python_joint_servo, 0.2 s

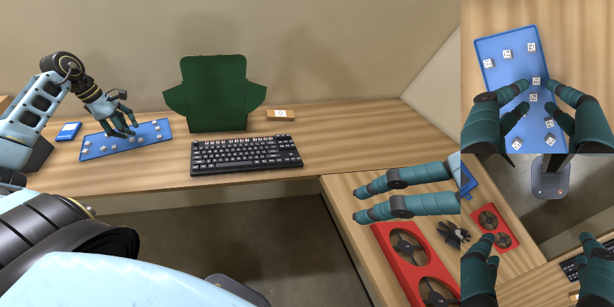R joints 118 51 -72 127 129 -108 -5, 284 -151 1255, 0 0 -100, 0 100 0, 112, tips 19 -66 131, 19 66 131, -19 66 131, -19 -66 131. L joints -18 71 37 89 -91 101 -158, 385 535 1064, 15 -27 -95, -86 -50 1, 21, tips 19 19 131, 19 -19 131, -19 -19 131, -19 19 131. Torso joints 779. Base. Camera 122 34 1475, 58 27 -77, 42 -91 0
right.servo_j([2.052, 0.892, -1.264, 2.220, 2.256, -1.888, -0.080])
right.gripper.move(0.112)
right.move_thumb(0.019, -0.066, 0.131)
right.move_index(0.019, 0.066, 0.131)
right.move_middle(-0.019, 0.066, 0.131)
right.move_ring(-0.019, -0.066, 0.131)
left.servo_j([-0.306, 1.247, 0.647, 1.548, -1.597, 1.771, -2.763])
left.gripper.move(0.021)
left.move_thumb(0.019, 0.019, 0.131)
left.move_index(0.019, -0.019, 0.131)
left.move_middle(-0.019, -0.019, 0.131)
left.move_ring(-0.019, 0.019, 0.131)
torso.move(0.779)
base.move(0.000, 0.000, 0.000)

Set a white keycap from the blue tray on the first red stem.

right.servo_j([2.052, 0.891, -1.264, 2.220, 2.256, -1.888, -0.080])
left.servo_j([-0.306, 1.245, 0.613, 1.536, -1.600, 1.733, -2.786])
